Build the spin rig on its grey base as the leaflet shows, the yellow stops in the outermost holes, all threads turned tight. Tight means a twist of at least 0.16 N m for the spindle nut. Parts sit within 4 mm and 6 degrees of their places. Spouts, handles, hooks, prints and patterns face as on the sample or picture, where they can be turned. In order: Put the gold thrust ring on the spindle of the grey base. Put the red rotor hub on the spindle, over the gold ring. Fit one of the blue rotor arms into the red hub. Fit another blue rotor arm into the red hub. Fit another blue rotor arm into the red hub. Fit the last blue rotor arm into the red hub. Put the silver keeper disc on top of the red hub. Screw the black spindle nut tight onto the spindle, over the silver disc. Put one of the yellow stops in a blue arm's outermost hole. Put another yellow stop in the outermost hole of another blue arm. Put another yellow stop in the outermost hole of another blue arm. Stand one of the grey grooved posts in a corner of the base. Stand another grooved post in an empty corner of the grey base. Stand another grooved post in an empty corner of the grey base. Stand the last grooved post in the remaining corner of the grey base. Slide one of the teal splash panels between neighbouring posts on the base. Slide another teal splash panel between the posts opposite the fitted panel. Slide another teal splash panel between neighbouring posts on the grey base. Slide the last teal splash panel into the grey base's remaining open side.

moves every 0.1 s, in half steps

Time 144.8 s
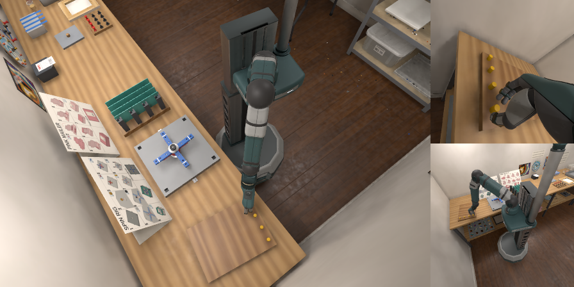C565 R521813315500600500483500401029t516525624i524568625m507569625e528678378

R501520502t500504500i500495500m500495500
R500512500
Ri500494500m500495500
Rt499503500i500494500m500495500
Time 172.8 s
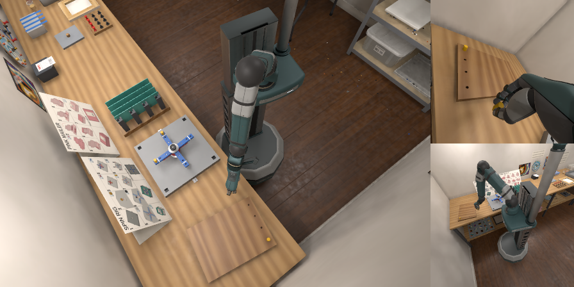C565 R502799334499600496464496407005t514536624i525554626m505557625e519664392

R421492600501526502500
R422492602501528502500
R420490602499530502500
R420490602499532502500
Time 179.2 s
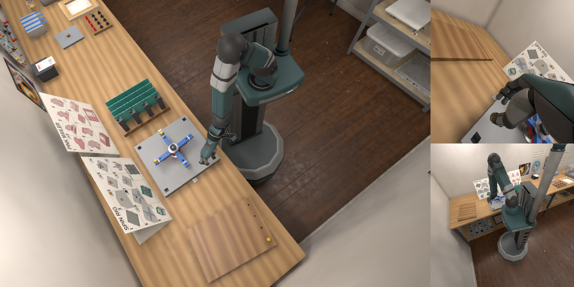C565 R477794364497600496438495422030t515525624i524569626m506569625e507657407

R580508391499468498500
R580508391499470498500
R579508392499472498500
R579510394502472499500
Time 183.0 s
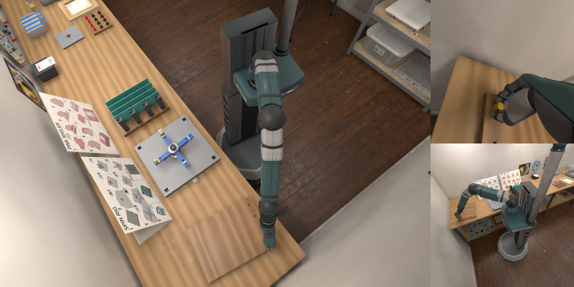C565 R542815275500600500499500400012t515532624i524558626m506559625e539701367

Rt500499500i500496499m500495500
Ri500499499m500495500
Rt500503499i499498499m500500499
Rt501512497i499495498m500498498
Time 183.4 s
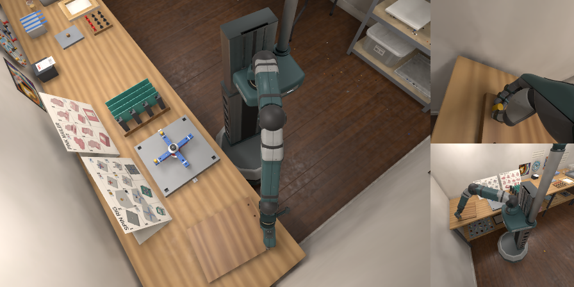C565 R542815275500600500499500400010t515530624i524556625m506555626e539701367

R500498500t502519495i498492498m500495497
R500490500i498491497m500493497
R500478500t502515496
R500466500i498490496
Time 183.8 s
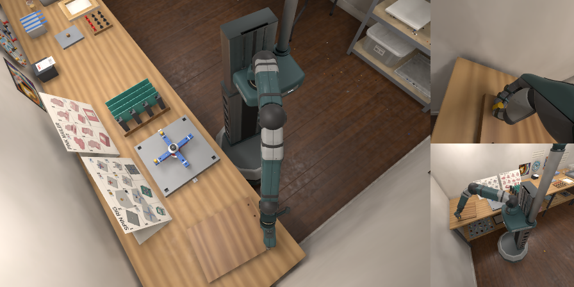C565 R542813275500600500499500400007t515534624i524556626m506556625e539699368

R500460500
R500460500t502515495
R500466500
R500480500
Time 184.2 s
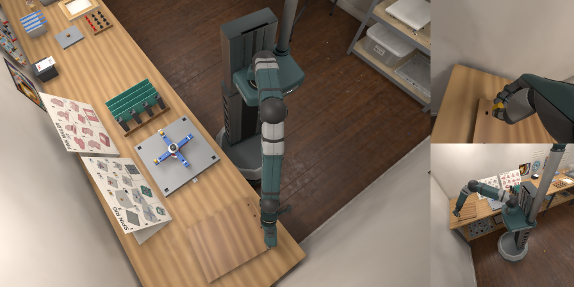C565 R542805275500600500499500400007t515534624i525555626m506556625e539693370

hold
hold
hold
hold
R484498517500502500500
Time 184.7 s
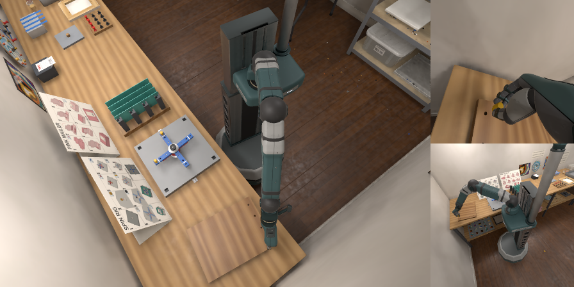C565 R542804275500600500499500400007t515534624i525555626m506556625e540692370

R464496535500506500500
R440490555498510501500
R420488571498514501500
R412488582500516500500
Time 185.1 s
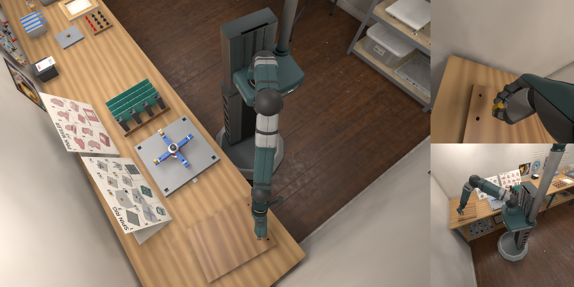C565 R532802284500600499493499400007t515534624i525555626m506556625e534684374

R407490585500518500500t503517494i497490496m499492496
R405490586501518502500t503519493i496489496m499491496
R405490586501518502500t503521492i496488495m499490495
R405488586499520502500i497487495
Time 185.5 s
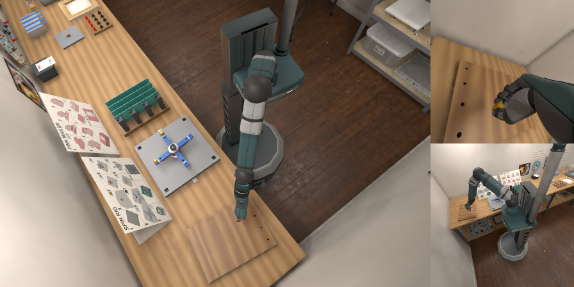C565 R510800305499600498478498402006t515535624i524556626m506556625e525674382

R403488586499522502500
R404490588501524502500
R404490588501524502500
R403488586501524502500
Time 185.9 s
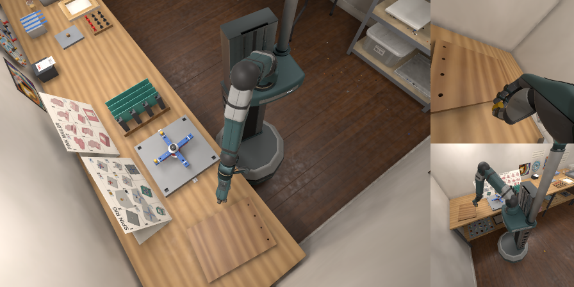C565 R490797323498600497462497408005t515535624i526555626m506555625e515668390

R401488587501526502500
R402490589501526502500
R404488588501526502500
R404488588501526502500
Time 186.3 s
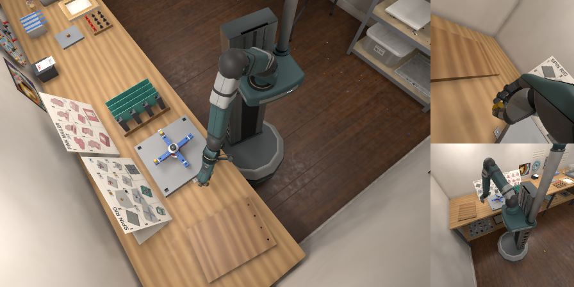C565 R470795341496600497445496417005t515535624i526555626m506555625e506664400

R401488587501526502500
R403490586501526502500
R410492582501526502500
R432500562501518502500
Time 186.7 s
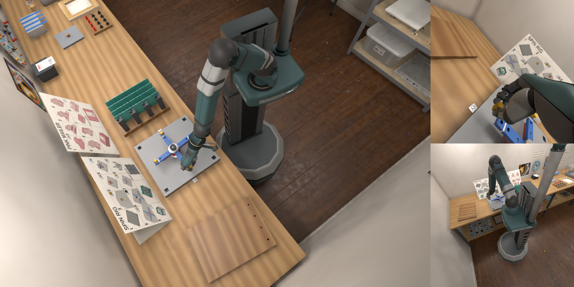C565 R452793357495600498431495428005t515535624i526555626m506555625e498662409

R455508541501512502500i495486494
R477508521t503517494i496488495m500492496
Rt502513496i496489496m500494497
hold
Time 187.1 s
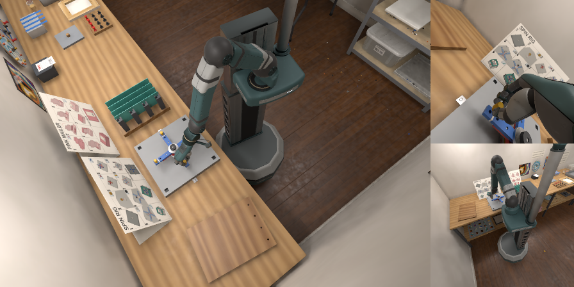C565 R444794364494600498426495433006t515535624i525556626m506555625e495663411

hold
R498502501
R499506502
R501510502
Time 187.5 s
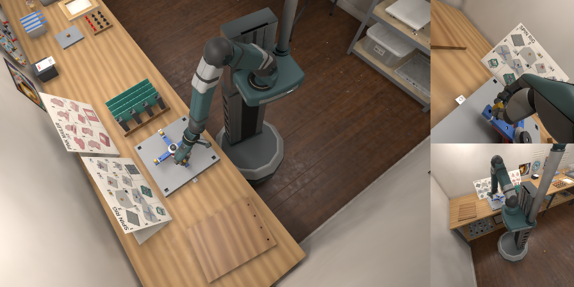C565 R444794365494600499426495433007t515534624i524556626m506555625e494663411

R500512500
R500512500
R500512500
R500516500
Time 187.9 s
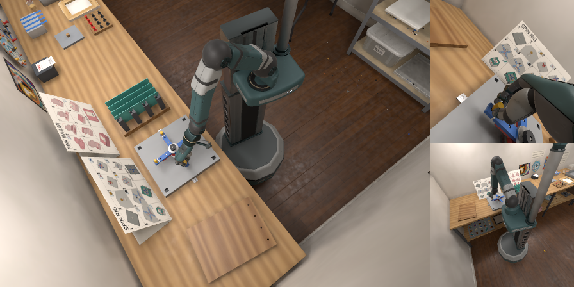C565 R444797365494600499426495433007t515534624i524556626m506555625e493665410

R500518500
R500520500t502515494
R499520502t502517494i497487495m500493497
R501516502t502519493i497486494m500492496
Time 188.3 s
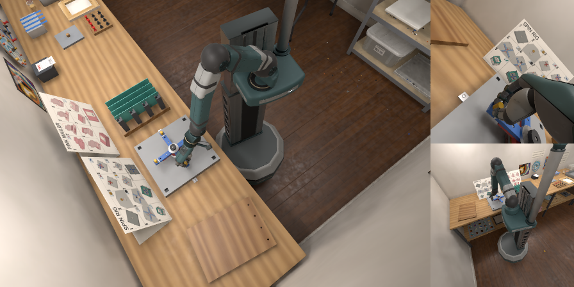C565 R444800364494600498426494433006t515534624i524556626m506555625e491668408

Rt502520493
hold
hold
R500502500
R499498498t502515495i498489496m500494497
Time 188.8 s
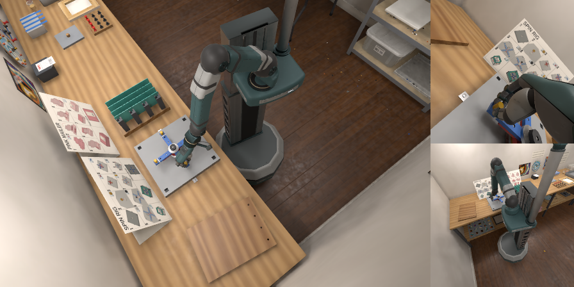C565 R444801365494600498426494433006t515534624i524556626m506555625e491668408

R499496498t500505499i499496499m500498499
Rt500499500i500501500m500501500
R500498500t500497500i500503500m500503500
R500496500t500495500i500505500m500505500
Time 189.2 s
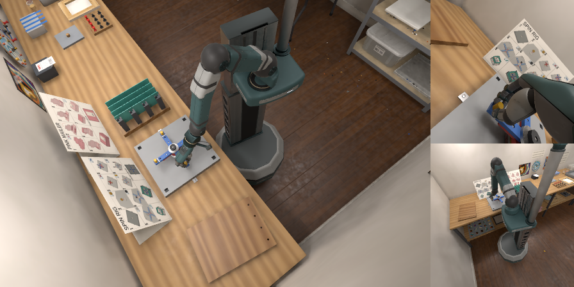C565 R444800364494600498426495433010t515532624i525557626m506557625e491667408

R500488500t500489500i499515500m500514500
R502480499t500492500i499512499m500512500
R500470500t500497500i499506499m500507500
R500464500
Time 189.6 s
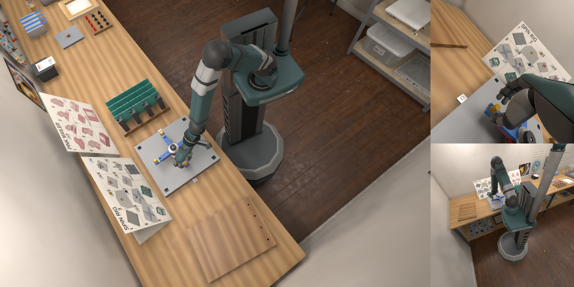C565 R444796364494600498426495433031t515524624i524570625m506569625e494664410

R500466500
R500470500
R500482500
hold
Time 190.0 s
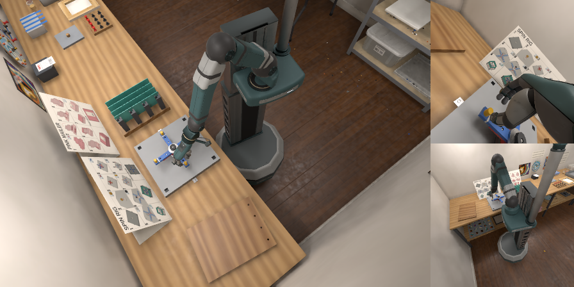C565 R444790364494600499426495433030t515525624i524569625m506569625e497660413

hold
hold
R501480502499502498500
R500462508497506497500
R502458529494522487500
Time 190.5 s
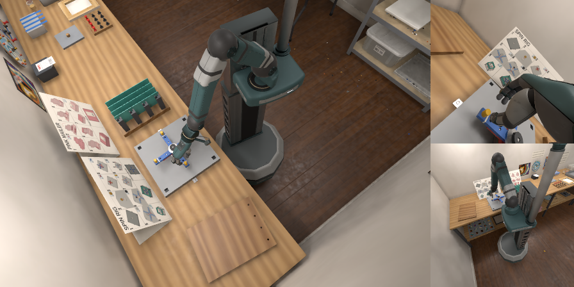C565 R444786365495600498424495435030t515525624i524569625m506569625e499657415

R502460547491538475500
R504460561488548470500
R504458567487554468500
R505460571487558468500
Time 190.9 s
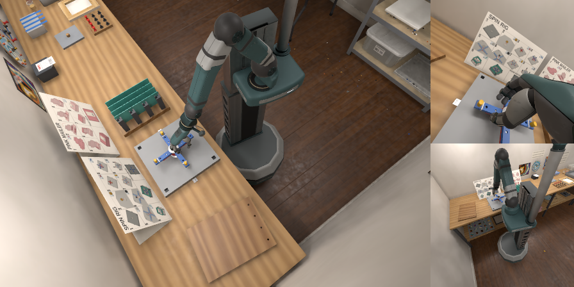C565 R446777376513598488407508464030t515525624i524569625m506569625e505650425

R503460572488560470500
R503460574490560470500
R505460573490560472500
R507462573491562473500
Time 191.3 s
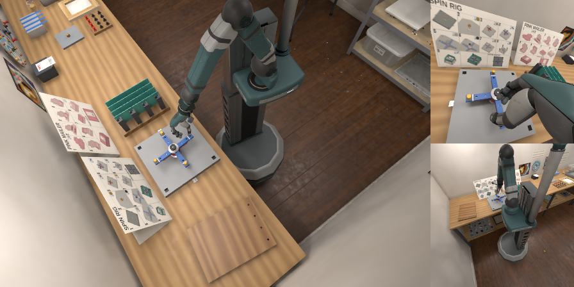C565 R447768391525592470404528506030t515525624i524569625m506569625e512644435

R507462573491564473500
R507462573491564475500
R507460573494562477500
R509460570494562477500
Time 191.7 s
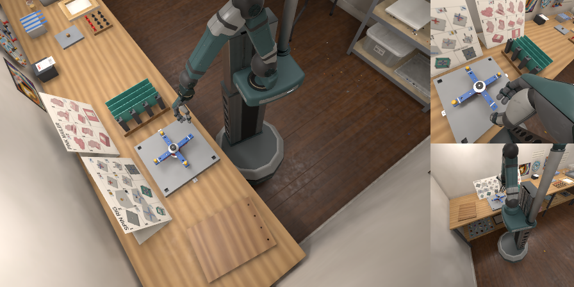C565 R449759405523585452424546546030t515525624i524569625m506569625e521641442

R509462570494564479500
R509462570494564479500
R510462568496564478500
R509464564497562480500
